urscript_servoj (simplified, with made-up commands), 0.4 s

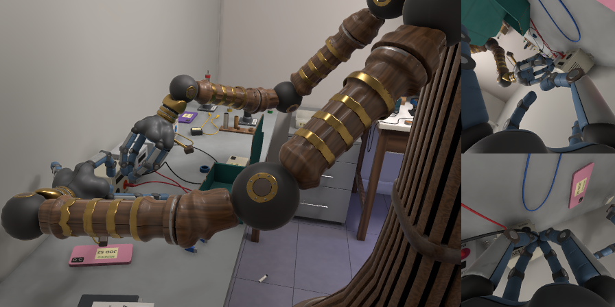R joints 31 36 -72 96 34 -68 8, 752 62 918, 42 44 -79, 63 49 60, 10, tips 0 -13 178, 15 1 179, 0 16 179, -14 -1 178. L joints 48 49 -65 54 119 -94 -104, 728 233 985, -9 -97 -24, 12 23 -97, 17, tips 0 19 163, 146 0 157, 0 -18 163, -146 0 158. Torso joints 441. Base. Camera 329 1040 1465, 13 -90 -42, -98 -17 5
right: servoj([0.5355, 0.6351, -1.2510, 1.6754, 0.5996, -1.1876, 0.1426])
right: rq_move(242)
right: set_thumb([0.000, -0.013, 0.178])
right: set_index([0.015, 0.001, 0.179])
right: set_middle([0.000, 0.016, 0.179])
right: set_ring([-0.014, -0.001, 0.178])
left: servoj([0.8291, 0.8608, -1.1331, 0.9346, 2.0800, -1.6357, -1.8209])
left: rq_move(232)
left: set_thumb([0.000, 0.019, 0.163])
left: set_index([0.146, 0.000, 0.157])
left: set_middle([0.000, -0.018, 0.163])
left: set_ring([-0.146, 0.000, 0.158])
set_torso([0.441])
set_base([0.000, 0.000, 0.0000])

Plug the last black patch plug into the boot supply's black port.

right: servoj([0.3903, 0.7322, -1.3202, 1.5779, 0.4284, -1.3443, 0.2509])
right: rq_move(255)
right: set_thumb([0.000, 0.006, 0.166])
right: set_index([-0.014, 0.000, 0.159])
right: set_middle([0.000, -0.013, 0.159])
right: set_ring([0.015, 0.000, 0.159])
left: servoj([0.8292, 0.8616, -1.1327, 0.9346, 2.0807, -1.6364, -1.8199])
left: set_middle([0.000, -0.019, 0.163])
set_torso([0.440])
set_base([0.000, 0.000, 0.0004])
